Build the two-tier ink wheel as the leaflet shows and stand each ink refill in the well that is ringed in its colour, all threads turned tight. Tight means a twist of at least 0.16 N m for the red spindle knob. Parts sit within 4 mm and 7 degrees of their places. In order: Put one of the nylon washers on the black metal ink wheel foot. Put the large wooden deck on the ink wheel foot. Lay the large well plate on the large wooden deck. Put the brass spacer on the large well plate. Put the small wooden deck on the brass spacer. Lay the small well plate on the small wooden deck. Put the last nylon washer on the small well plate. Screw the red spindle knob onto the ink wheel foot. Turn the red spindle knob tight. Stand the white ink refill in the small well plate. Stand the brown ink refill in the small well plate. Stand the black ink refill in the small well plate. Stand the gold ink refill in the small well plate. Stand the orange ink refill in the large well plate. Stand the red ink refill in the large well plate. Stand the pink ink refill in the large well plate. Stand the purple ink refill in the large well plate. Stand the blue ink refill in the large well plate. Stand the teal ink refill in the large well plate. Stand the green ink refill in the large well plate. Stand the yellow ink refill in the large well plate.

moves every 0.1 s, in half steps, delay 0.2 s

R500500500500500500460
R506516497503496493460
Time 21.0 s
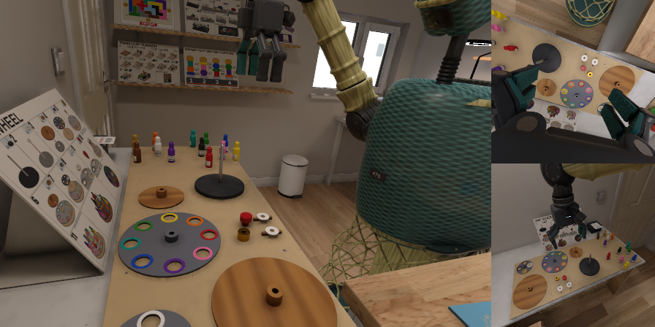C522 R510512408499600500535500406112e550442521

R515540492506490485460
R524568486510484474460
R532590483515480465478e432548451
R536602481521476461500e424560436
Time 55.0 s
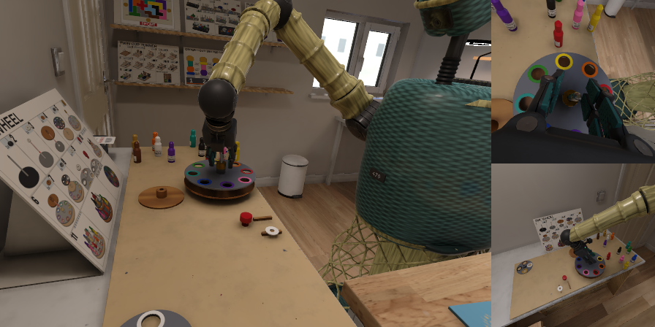C522 R492572439504582557600501492042e523466506

R498458470
R497438454e512484474
R492428447e514486468
R479446453e507496465
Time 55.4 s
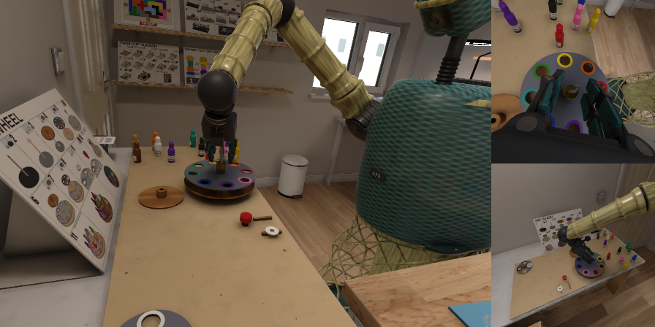C522 R492566435504582557600501492042e525464505

R462472461500500500504e497510464
R437506471e480528462
R418530477e468544460
R408542479e463552457
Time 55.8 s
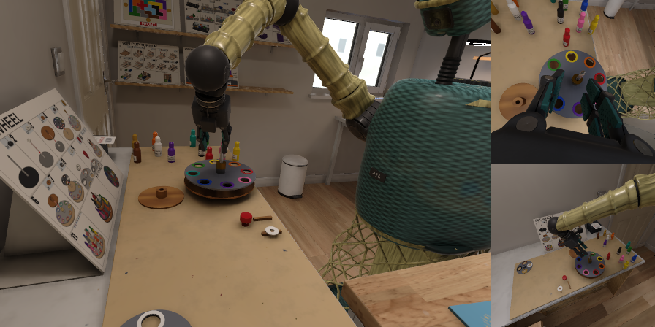C522 R486556425504582556600500492045e526463498

R404544479e463556455
R408542481e467558456
R415544482e470560458
R437550487
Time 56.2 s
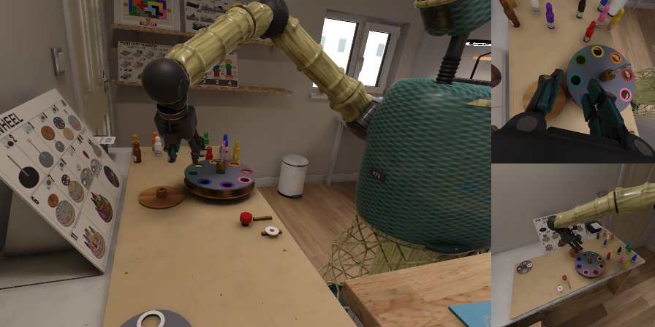C522 R467565421505582557600500492046e519474489

R463556493
R486552498
R496544501
R500526500
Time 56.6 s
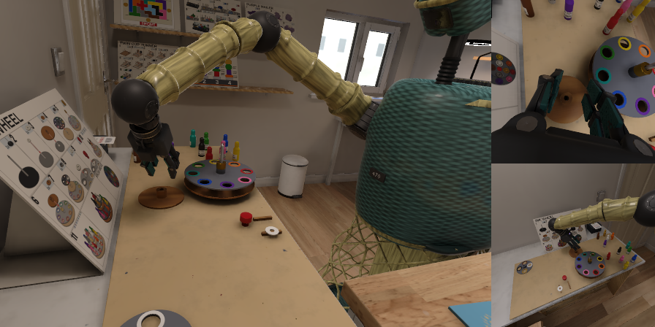C522 R455576418505582557600500492046e513485481

R500510500
R502500500
hold
hold
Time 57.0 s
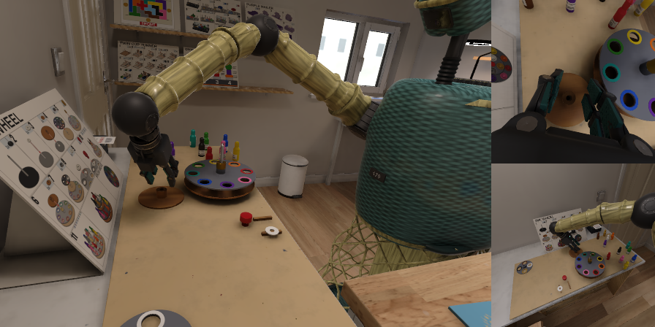C522 R455580418504582557600500492046e512488480

hold
R500514500e492512501
R500530500e490518499
R500536500e489520495
R500530500
